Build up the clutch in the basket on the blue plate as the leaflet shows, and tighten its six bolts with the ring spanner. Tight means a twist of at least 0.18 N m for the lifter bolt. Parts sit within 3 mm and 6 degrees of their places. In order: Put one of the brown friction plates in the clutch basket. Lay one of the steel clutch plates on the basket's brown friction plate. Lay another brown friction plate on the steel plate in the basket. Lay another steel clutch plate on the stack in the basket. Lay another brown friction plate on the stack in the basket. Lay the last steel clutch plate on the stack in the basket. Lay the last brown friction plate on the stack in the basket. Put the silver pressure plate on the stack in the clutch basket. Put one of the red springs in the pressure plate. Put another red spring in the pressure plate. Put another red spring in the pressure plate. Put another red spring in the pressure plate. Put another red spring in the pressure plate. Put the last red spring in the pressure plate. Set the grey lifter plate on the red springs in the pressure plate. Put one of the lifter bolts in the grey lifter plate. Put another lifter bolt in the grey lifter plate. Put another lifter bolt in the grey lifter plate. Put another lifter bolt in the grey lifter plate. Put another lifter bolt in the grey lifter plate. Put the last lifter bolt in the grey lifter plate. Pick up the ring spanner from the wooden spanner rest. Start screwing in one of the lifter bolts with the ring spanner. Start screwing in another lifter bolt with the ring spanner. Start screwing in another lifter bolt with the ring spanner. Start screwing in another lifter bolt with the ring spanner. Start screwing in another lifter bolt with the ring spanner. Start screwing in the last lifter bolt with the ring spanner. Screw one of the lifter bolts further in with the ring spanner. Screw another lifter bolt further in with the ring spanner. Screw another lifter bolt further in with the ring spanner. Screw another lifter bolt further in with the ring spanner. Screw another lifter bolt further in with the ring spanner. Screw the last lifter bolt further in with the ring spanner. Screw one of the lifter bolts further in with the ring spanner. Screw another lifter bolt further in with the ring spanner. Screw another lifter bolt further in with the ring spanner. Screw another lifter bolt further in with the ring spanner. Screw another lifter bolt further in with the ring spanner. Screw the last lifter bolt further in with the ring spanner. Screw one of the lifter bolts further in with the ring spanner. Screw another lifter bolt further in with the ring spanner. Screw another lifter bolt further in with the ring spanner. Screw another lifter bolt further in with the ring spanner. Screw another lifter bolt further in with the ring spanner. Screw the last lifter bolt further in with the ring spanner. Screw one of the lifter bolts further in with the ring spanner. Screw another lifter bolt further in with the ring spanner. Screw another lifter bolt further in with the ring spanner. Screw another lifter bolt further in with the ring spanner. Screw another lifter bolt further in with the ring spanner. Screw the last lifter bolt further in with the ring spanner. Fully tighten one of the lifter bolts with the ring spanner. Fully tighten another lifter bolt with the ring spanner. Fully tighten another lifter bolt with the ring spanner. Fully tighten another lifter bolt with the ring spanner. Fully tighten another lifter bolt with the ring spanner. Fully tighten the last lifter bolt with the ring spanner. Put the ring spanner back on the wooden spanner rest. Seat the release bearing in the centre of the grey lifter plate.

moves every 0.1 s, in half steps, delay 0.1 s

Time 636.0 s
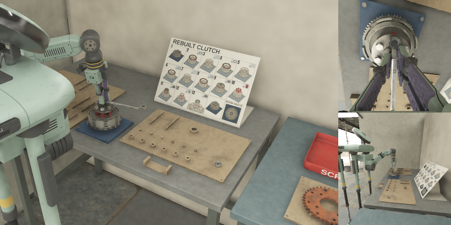C532 R444680564510599506532491594010e352640539

R495500494499524498500
R490502489499552498500
R484502486499586498500
R479502486498608501500e497548520
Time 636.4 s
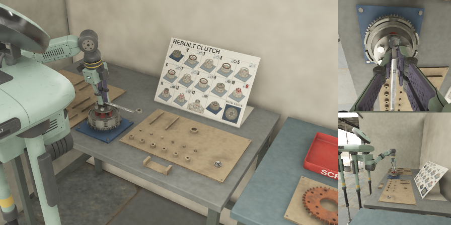C532 R443680562512599503553491584010e351644540

R475502490499620503500e497532513
R473500496501620502500e496502497
R474500502501618502500e497492495
R474500507501618502500e503478492
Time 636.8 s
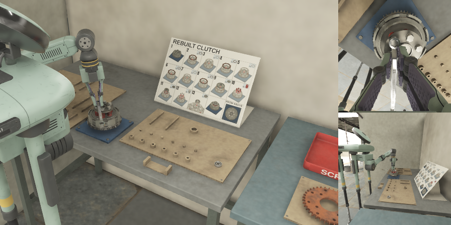C532 R439680560511599493598491518010e351651542

R477500512503618501500e507478496
R480500517503618501500e509478500
R484500522503622501500e514480506
R489500526502624499500e516474505
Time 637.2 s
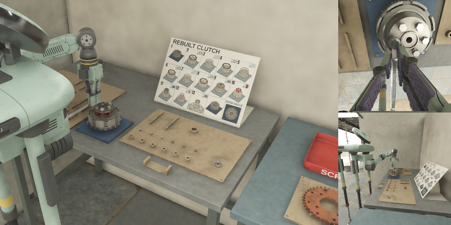C532 R434680562502599487578491439010e351648542

R494500528502622499500e517468502
R499500528504624498500e518468500
R507500528504624498500e519478506
R513500525504624498500e518492513
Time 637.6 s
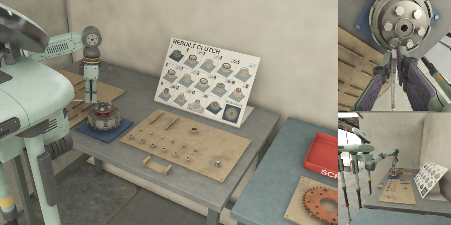C532 R432680567490599492493491401010e356642543

R518500522501624497500e517490511
R523500519501626497500e514498513
R527500513501624497500e510502511
R529500508500624496500e506506508
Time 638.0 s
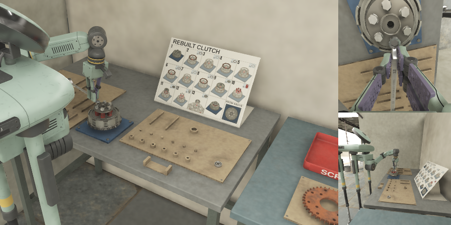C532 R435680571487599501426491433010e358641545

R530500501498626496500e504510507
R529500496499626498500e499506503
R528500488499624498500e495514503
R526500484497624499500e491514500
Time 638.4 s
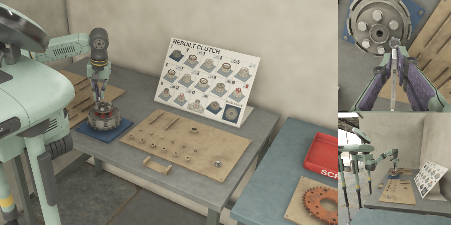C532 R440680572492599511402491515010e359642546

R520500485496608497500e493524504
R513500486497584499500
R507494492497546499500
R503486496497514499500
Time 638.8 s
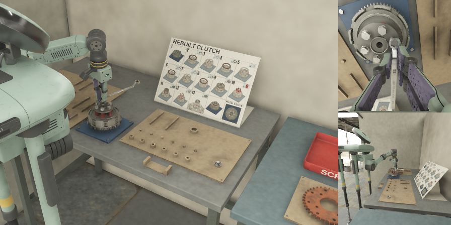C532 R443681570501599513433491574010e358646547

R500484500499482498500
R496490502500458500500
R491498505500428500500
R487500505500402500500
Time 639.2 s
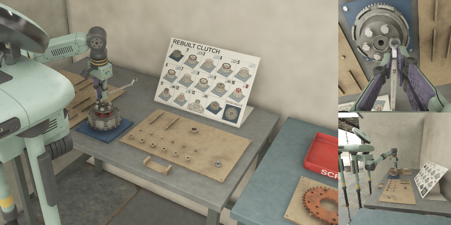C532 R443678570499599511422492562010e358644547

R484498499502386499500e506466486
R481498494500382500500e505488497
R481500489500382500500e504500503
R482500487500384500500e499498498
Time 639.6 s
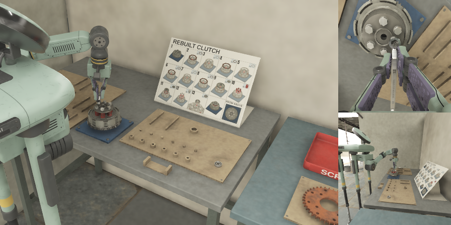C532 R439678569491599507401492487010e359637544

R484498481502380499500e495500496
R485500476500380500500e492502493
R490500471500382500500e489504492
R493500470500384500500e488504490
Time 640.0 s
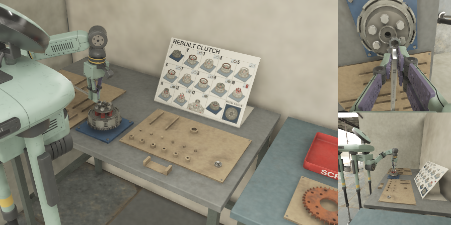C532 R436678564489599496454492412010e358638543

R499498467500382500500e486502487
R502500465500382500500e486500485
R509500466500382500500e486500485
R513500469500382500500e488500486
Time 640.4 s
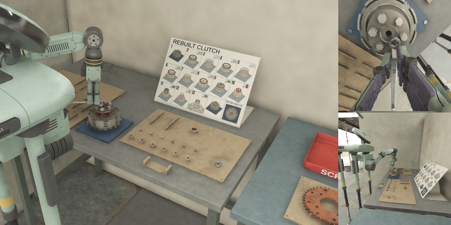C532 R436678558494599490525492404010e355638540

R517498471498384501500e489502488
R522498473497384499500e491504491
R524500476499388498500e494506496
R526500480498386501500e496504500
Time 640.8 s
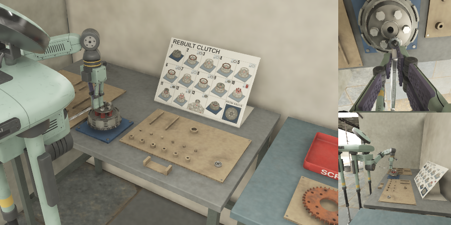C532 R440678552504599489588491453010e353638537

R528498485497386504500e508492503
R532500492498386510500e524494521
R532500501496388513500e537498537
R531500511491384514500e539502541
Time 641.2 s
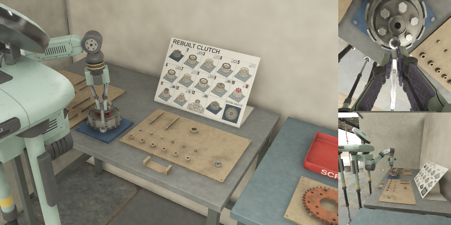C532 R446678550507600494595496531010e354638538

R523500518489394513500e533494528
R514502518489416513500e527504527
R509504513489442510500e519506519
R504506507495474503500e507508510
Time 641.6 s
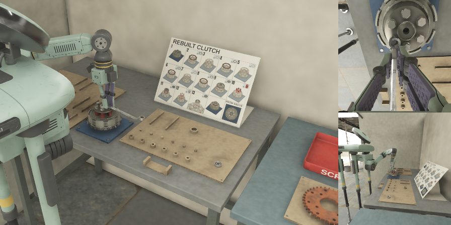C532 R450679553503599490554507584010e361637545

R498504501
R495502494503500496500
R495502491510498493500
R495504491522498486500
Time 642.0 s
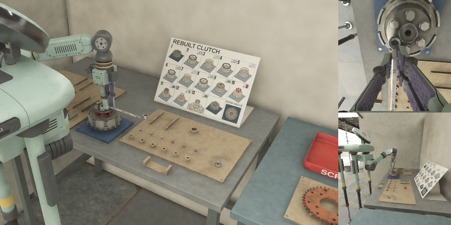C532 R450680553503599490548507588010e361638546

R498502492526500485500
hold
R501498497503500496500
hold
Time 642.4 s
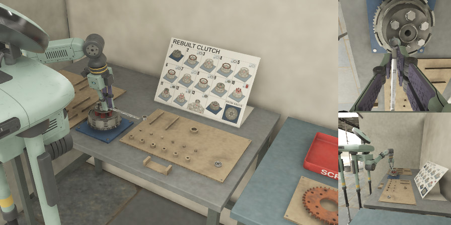C532 R449680552511599504547491588010e355640541

hold
R495500496499524498500
R489502492499554498500
R481502489498586501500e500572536
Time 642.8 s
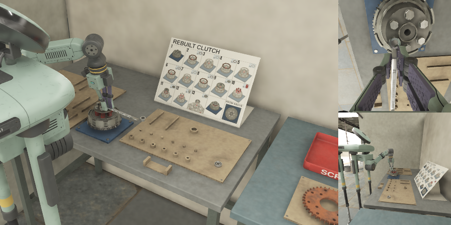C532 R449680552512599503557491582010e355641541

R478502491498608501500e505562531
R475500495499616503500e502536517
R473500500501618502500e496502497
R474500507501618502500e497482490
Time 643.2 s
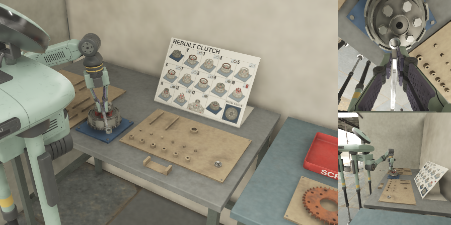C532 R445680549511599493597491520010e354653547

R477500512501616502500e498472487
R480500517503616501500e503468489
R483500520503616501500e507472496
R488500524502618499500e513470500
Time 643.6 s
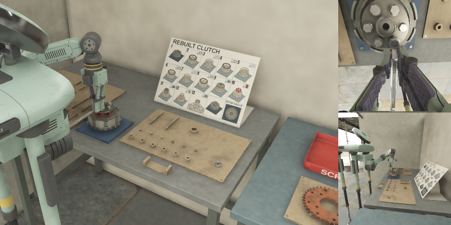C532 R440681551502599487580491441010e354649545

R493500526502620499500e518472504
R499500528504622498500e519470502
R506500529504624498500e521470502
R511498526502622499500e524484512
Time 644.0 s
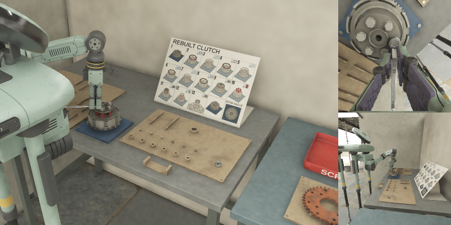C532 R438681555492599490508491401010e357644545

R516498523502624499500e523490515
R521498519501624497500e518486509
R525500514501624497500e514486506
R529500508499622498500e514502513
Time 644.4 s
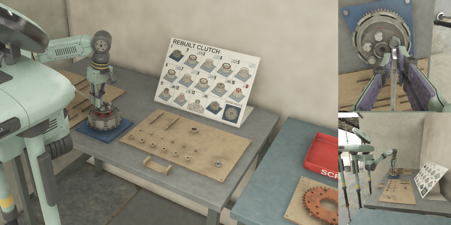C532 R440681560487599500429491431010e361641547

R530500502499624498500e510506511
R529500496498622496500e503508505
R529498490498624496500e498512505
R526498485496622497500e495514503
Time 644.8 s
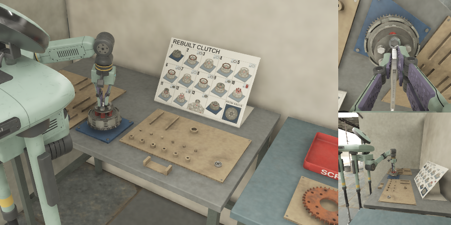C532 R445681561492599510401491511010e363641549

R521500480497622499500e493520504
R517498480497606499500e491508496
R512498485497580499500e494512501
R506492490497546499500
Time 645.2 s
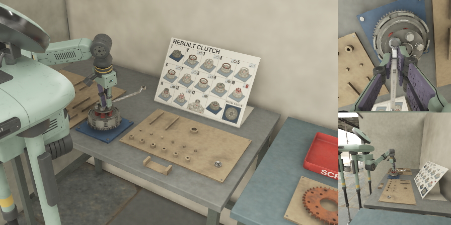C532 R449681559501599513439491579010e362644550

R503484496497514499500
R500484504500482500500
R497492511500456500500
R489498519500428500500
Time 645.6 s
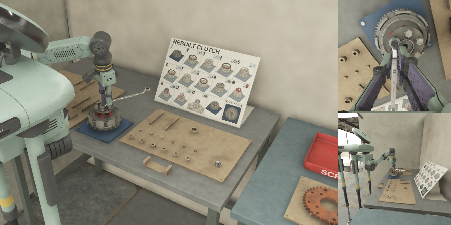C532 R450678559501599512438491578010e362642549

R483498524500404500500e502458477
R482498525502388499500e506476490
R480500522502384499500e504492500
R477500516502386499500e502496499
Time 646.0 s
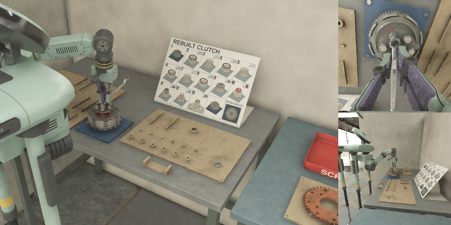C532 R446678563494599510404491525010e362637546

R475498513500386500500e499498498
R476498506500384500500e496502497
R479500502500384500500e493502495
R480500497502384499500e493504495
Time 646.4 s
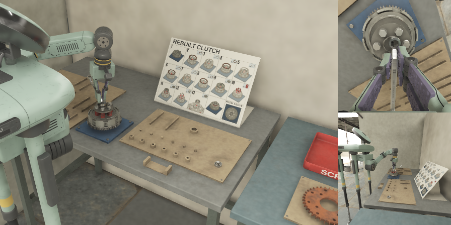C532 R442678565488599502416491446010e362637546

R484498495500384500500e489502492
R488500490501382502500e486504491
R494500488501384502500e487500489
R498500487501384502500e483504489
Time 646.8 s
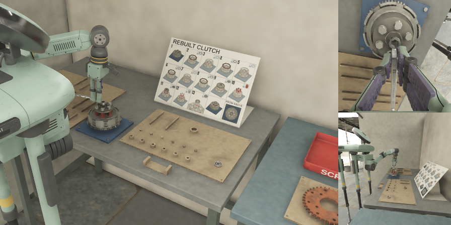C532 R438679564490599493483491402010e360637544

R503498487500384500500e485504488
R508500489500382500500e486506489
R512500492500382500500e486504489
R517500494500382500500e488502490
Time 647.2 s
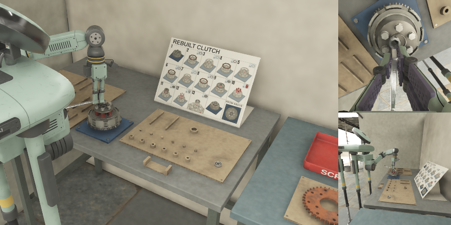C532 R439678562499599488561492421010e357638542

R519500497500384500500e493506495
R521498502500382500500e495506498
R524498508500386500500e499498498
R527498513497384504500e510492506
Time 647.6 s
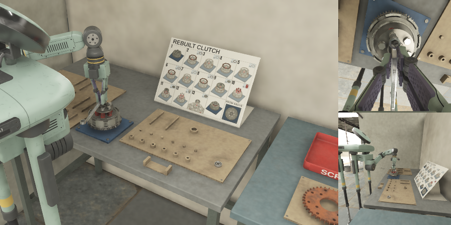C532 R443678562508599492599491491010e355639540

R529500517496382509500e527494522
R527500522493384513500e535492529
R523500522489386514500e535494529
R516500523488400511500e530496523
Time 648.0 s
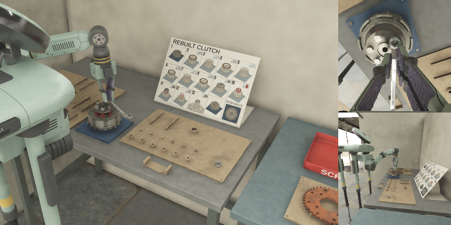C532 R449678565506600495573499568010e359637544

R510502520487424509500e522510525
R505504513489452505500e512514519
R503506505
R498506496500496500500
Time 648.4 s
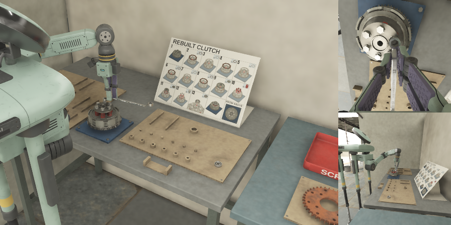C532 R451679569504599489533509594010e364638549

R495502491504500498500
R495502489514500493500
R497504490527500486500
R498500492526500489500
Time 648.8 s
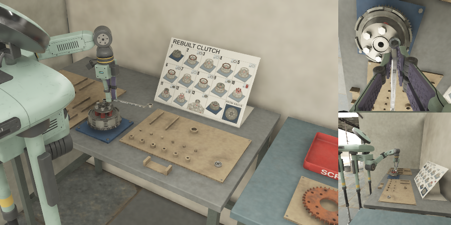C532 R450680568507600497533501594010e362638547

R500498496512500494500
hold
hold
R495500496499524498500
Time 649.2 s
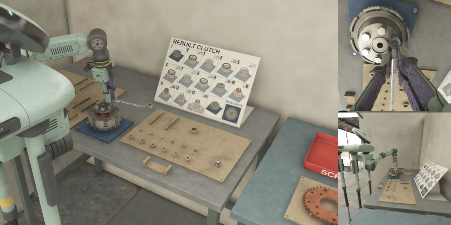C532 R450680567511599506533491594010e358639543

R490502489499554498500
R484502486500586500500
R477502487499606503500
R475500490499618503500e499548521
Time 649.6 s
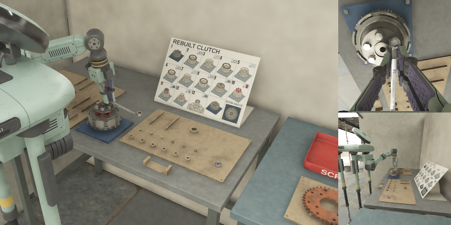C532 R448680565513599501570490571010e356645545

R473500496499620503500e498516505
R474500502501616502500e497492495
R475500508501616502500e500476491
R478500514501618502500e506472495
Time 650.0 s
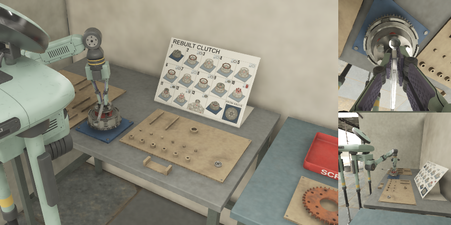C532 R443680563508599490598490485010e356650547

R480500517501618502500e511474499
R484500522503616501500e515478503
R489500526502620499500e516478505
R494500528502624499500e521474505
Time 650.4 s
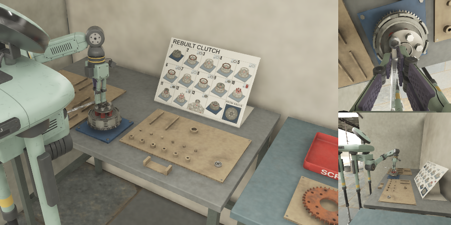C532 R439680566499599487563491423010e357647547

R501500529502624499500e520470503
R507500528504622498500e521476505
R513500525504622498500e519488511
R518500522501626497500e517486507
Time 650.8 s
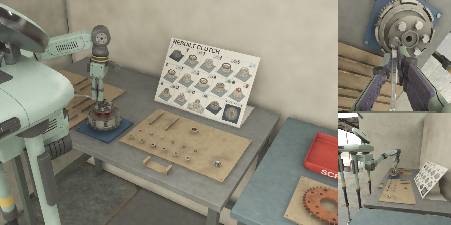C532 R438680571489599492480490402010e361642548

R523500518501624497500e518492509
R526500511501622497500e513498507
R529500508501624497500e510508511
R530500501499626498500e505506506
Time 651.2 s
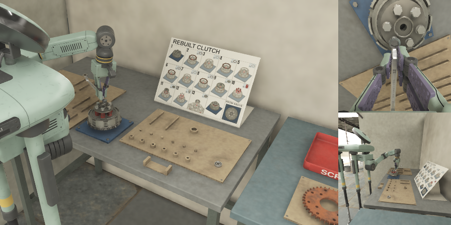C532 R442680575487599504412491453010e364641550

R529500494499622498500e501512506
R528500488497622499500e494510501
R524500485497622499500e493520504
R519500484497606499500e489510497
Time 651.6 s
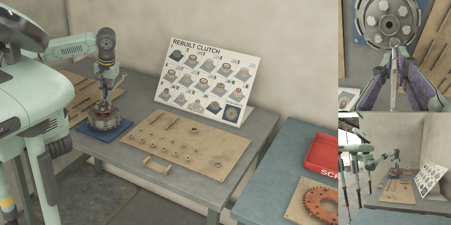C532 R447681575494599513408490538010e365642551

R513500486497582499500e490512498
R507494492497546499500
R503484496497514499500
R498484501500480500500
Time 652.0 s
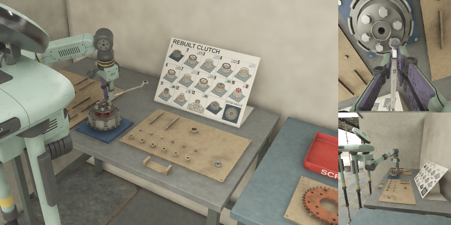C532 R449680573501599513437491577010e363645551

R493490504500456500500
R485498506500426500500
R478500505499398498500e498462479
R472498499502386499500e498474483
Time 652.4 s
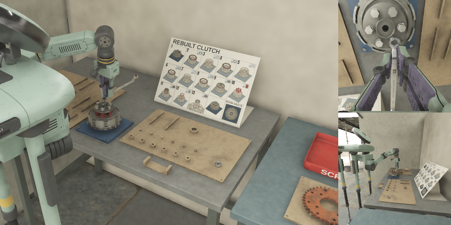C532 R447678574496599512412491547010e364640549

R469498496502380499500e495490489
R468500490500380500500e494498492
R469500484499378498500e489502492
R472500481500380500500e486504491
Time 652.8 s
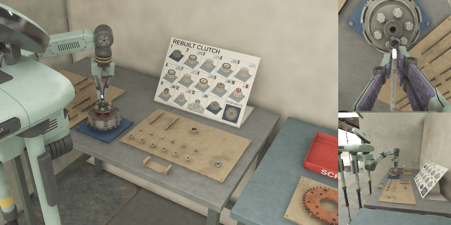C532 R441678572489599505407491465010e363637546

R475498477500380500500e484508490
R478500471500380500500e481504485
R484500468500380500500e477506482
R489498465500380500500e478502480
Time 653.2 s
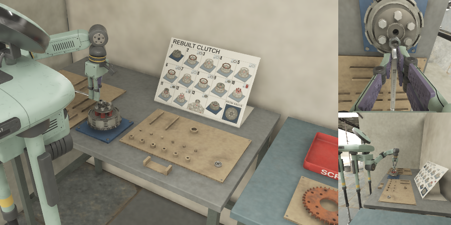C532 R436678567489599495466491406010e359638544

R493498465500380500500e476500476
R498500465498380501500e476498474
R503500467498376501500e476504476
R508500471498380501500e478506480
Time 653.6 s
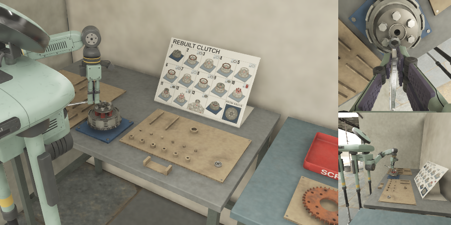C532 R435678559499599488558491419010e353638538

R511500474500384500500e482508482
R516498478500384500500e485496479
R518498482500384500500e487494480
R519498488497382504500e497496495
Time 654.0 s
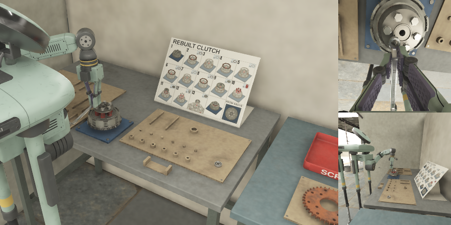C532 R438678555507599491597491478010e350639534

R522500495496384509500e512504519
R524500503493386513500e525500532
R524500512491382514500e533500537
R519500519489390513500e531508538
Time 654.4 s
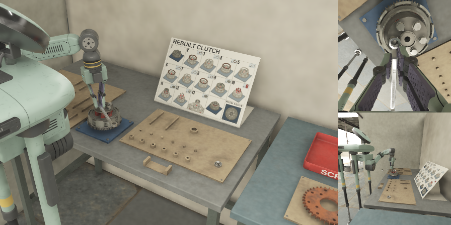C532 R442678554507600494582498558010e352638536

R513502520488414511500e524500526
R508504516488442506500e516490510
R504506507493472504500e504490500
R500506500500492500500e498498496
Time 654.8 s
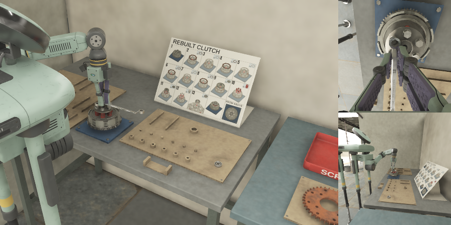C532 R445679558504599489539509591010e357637541

R497502495504500498500e492502493
R495502491511500495500e480506483
R495502489523500488500
R495504491527500486500
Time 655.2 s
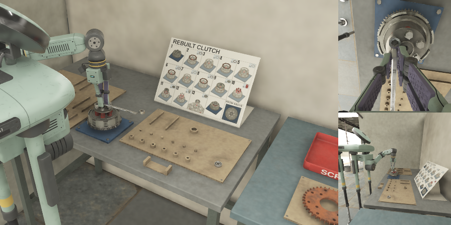C532 R444680557507600498539499592010e353637538

R499502494515500490500
R499500498503500496500
hold
hold
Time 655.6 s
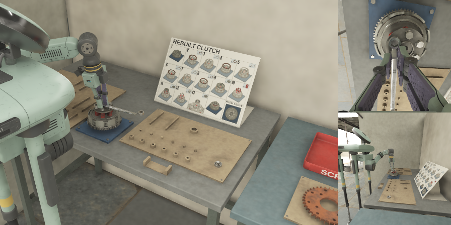C532 R444680556511599505539491592010e350639535

R495500496500524500500
R488502490500554500500
R483502489499586498500
R478502489498608501500
